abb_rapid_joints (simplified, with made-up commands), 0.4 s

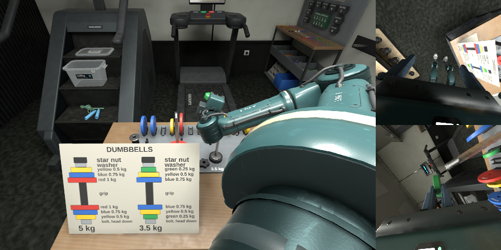R joints 24 88 -57 121 -11 -90 43, 406 -564 301, 55 -82 -15, 15 28 -95, 14. L joints 126 23 -115 62 123 -97 34, 547 180 496, 0 0 -100, 0 -100 0, 110. Torso joints 498. Base. Head -49 39. Camera 86 -65 657, 51 -59 -63, -75 -66 0
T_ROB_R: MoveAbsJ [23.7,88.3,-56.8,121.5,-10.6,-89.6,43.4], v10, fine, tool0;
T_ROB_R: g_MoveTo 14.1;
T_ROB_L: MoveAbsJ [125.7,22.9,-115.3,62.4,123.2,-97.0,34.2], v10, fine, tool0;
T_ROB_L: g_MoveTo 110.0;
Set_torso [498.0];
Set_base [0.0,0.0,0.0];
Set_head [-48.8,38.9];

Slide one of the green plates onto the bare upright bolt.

T_ROB_R: MoveAbsJ [13.5,95.7,-66.2,128.5,-29.5,-95.2,43.7], v200, fine, tool0;
T_ROB_R: g_MoveTo 0.4;
T_ROB_L: MoveAbsJ [125.7,22.9,-115.3,62.5,123.1,-97.0,34.3], v10, fine, tool0;
Set_base [0.2,0.1,0.0];
